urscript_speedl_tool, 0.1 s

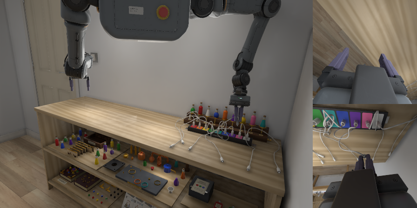R 431 331 909, -8 93 -35, 96 -3 -29, 10. L -511 273 1264, 0 100 0, 98 0 21, 94. Base. Camera 479, 1 28 96, 100 -3 0

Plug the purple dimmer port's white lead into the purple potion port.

speedl(in_tool([0.153, -0.008, -0.121, 0.02, 0.69, 0.06]), a=5) # right
rq_move(254) # right
speedl(in_tool([0.000, 0.000, 0.000, 0.00, 0.00, 0.00]), a=5) # left
rq_move(0) # left
set_base([0.000, 0.000, 0.00])
